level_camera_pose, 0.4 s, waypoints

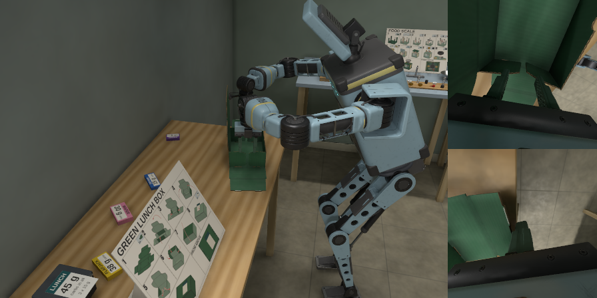R 97 875 1802, 0 100 0, 1 0 100, 0. L 88 814 1410, -1 100 0, 100 1 -2, 49. Base. Camera 904, -1 50 87, 100 2 0
R524719701500600500501500600000 L522704603499600500600501498049 B500500500

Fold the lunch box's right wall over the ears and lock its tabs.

R524713690500600500501500600000 L522707602500600500600500498051
